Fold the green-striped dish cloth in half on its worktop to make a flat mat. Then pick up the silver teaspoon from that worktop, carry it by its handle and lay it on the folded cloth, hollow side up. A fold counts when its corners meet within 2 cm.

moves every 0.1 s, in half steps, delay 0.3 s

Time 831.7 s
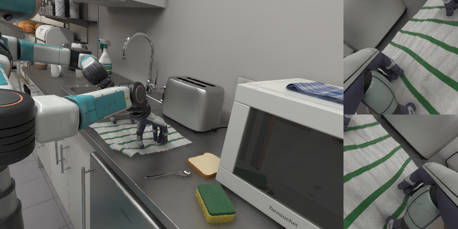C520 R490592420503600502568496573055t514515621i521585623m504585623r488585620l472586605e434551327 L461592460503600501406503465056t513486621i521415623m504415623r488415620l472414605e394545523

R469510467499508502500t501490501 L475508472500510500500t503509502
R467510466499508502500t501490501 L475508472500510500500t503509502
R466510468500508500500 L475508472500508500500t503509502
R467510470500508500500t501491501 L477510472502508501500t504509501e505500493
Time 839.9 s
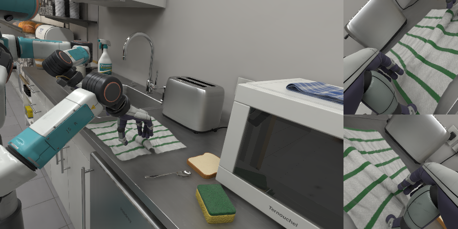C520 R476582402510599513560483578052t515516622i521585623m504582623r488583620l472585606e408584327 L436583447515599505407516466059t515489622i521415623m504416623r488415620l472414605e398533517

R486516483l500502500 L481514489
R492506492t500503500i500501500m500499500l500501500
Rt501511499i500497500m500497500
Rt500499500i500500499m500501500l500502500
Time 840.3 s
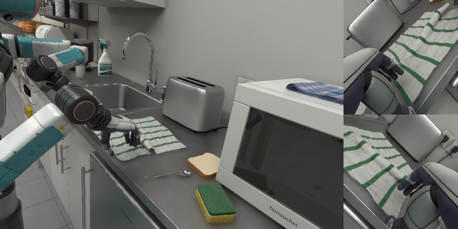C520 R470586394513598517559478578052t515514622i521582623m504581623r488582620l472583606e395591328 L429586443519598506407520468059t515489622i521415623m504416623r488415620l472414605e400536514

Rt499500500i500502500m500500499l500499500
R500506500t499494501i500501500m500502500 L500506500i500501500l500501500
R500516500i500499500 L498516499501500498500e501524498
R500526500t500497500 L498526499e499542497
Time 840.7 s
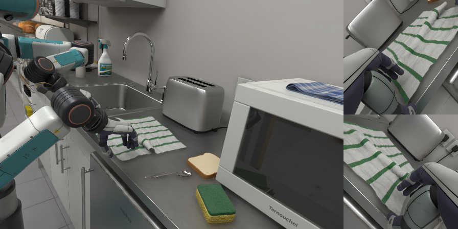C520 R469587394513598517559478578047t515519622i521581623m504580623r488582620l472585606e395590328 L428587443519598506407519468059t515489622i521415623m504416623r488415620l472414605e400536514

R500528500 L501528498l500501500e496552498
R500526500 L500526500l500500501e494550499
R499524502 L498524499e495542502
R497516501t500501500r500498500l500498501 L498516499t500497500i500503500m500503500r500503500l500497499e495534498
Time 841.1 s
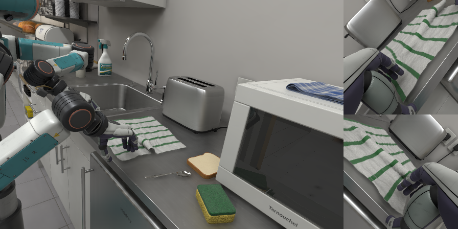C520 R470591394513598517559478578052t515515622i521581623m504581623r488582620l472583606e392592329 L428591442519598506407520468058t515489622i521416623m504416623r488415620l472415605e400543513

R496506498503500499500t501507499i500496500m500498500r500494500l500495501 L497506497501500498500t501493499m500502500l500501500e497524497
R495504496503500497500t500501500i500498500m500499500r500499500l500496501 L496504494502500496500t500499500i500501500m500501500r500501500l500501500e500522491
R493502495503500497500t500503500i500495500m500495500r500497500l500499500 L496502494502500496500t500498500i500504500m500504500r500503500l500503501e500522491
R493502497503500497500i500495500r500496500l500498501 L494502493502500496500t500499500i500506500m500505500r500505500l500505501e500522491
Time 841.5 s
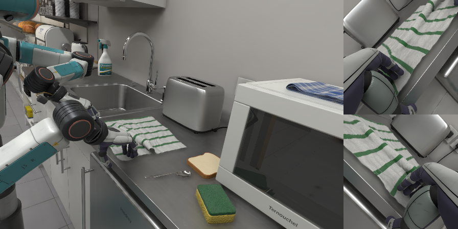C520 R469595394514598517559478578052t515514622i521581623m504582623r488581620l472582606e389594330 L428595442520598507407521468056t515488622i521417623m504416623r488417620l472414605e399551513

R493502497505500498500m500495500r500496500l500497501 L494502493502500495500l500506502e501522494
R493502495505500498500t500502500i500495500m500495500r500495500l500495501 L495502491502500495500t500498500i500505500m500505500r500505500l500508502e504512491
R493502495504500495500t500502500i500495500m500495500 L495502491502500495500t500498500i500505500m500505500r500505500l500501500e509492489
R493502495506500496500t500503500i500495500m500495500r500495500l500496500 L496502494502500495500t500495500i500505500m500505500r500506500l501502500e512474488
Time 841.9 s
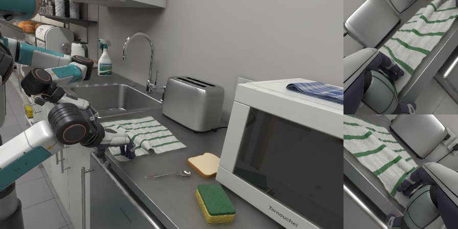C520 R468595394516596521558474577045t515518622i521577623m504579623r488576620l472578607e385596332 L427595441523597508408525468050t515484622i521420623m504419623r488421620l472418606e399555511

R493502495506500496500t500504500i500494500m500495500r500497500 L494502493503502493500t500492500i500505500m500505500l501504500e515466487
R493502495507500494500t500504500i500494500m500495500r500496500l500496500 L494502493501502492500t500491500i500505500m500505500r500505500e515458480
R493502495507500494500t500504500i500495500m500495500 L494502493502500490500t500497500i500506500m500505500l500506501e518454475
R492502494510500493500t500504500i500494500m500495500r500496500l501495500 L493502490504500491500t500497500i500506500m500505500r500505500l500506500e519450467
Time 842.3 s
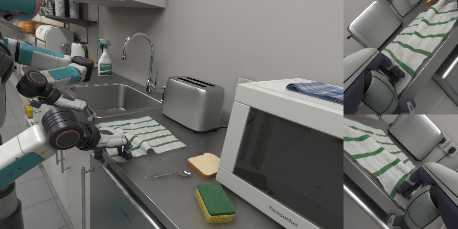C520 R467595393519595525558468575038t515520622i521573623m504574623r488571620l472573608e381598334 L427595440528595510410530469042t515481622i521424623m504424623r488427620l472423607e401551508

R492502494512500492500t500504500m500495500r500497500 L493502490505500489500t500497500i500506500m500505500l500505500e520444459
R492502494512500492500t500504500i500494499m500495500r500495500l500495500 L494502493504500486500i500507500m500506500r500505500e519436452
R494504493513500490500t500504500m500494500l500497500 L495502496503500488500t500496500i500508500m500506500l500503500e515442456
R495504496510500491500t500504500 L496502498502500495500t500496500m500506500l500503500
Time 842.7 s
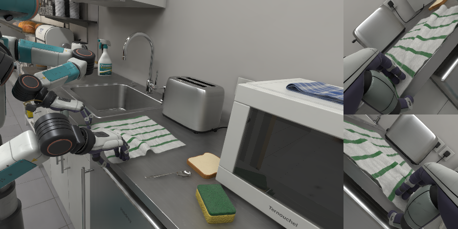C520 R466595392525592531556460573028t515525622i521568623m504569623r488567620l472568608e375601337 L426595438536593512412538470031t515475622i521429623m504429623r488432620l473430608e405540501

R496502498506500496500t500504500 Lt499496500
Rt500504499m500497499r500498500l500498500 L500502500t500493498i500507499m500503499r500503500l500504500
Rt501514495i500493499m500494498r500496500l500496500 Lt501484494i500513497m500507497r500506500l500506500
Rt502523491i499487497m500491497r500496500l500496500 Lt503478491i499517496m500509497r500506500l500506500
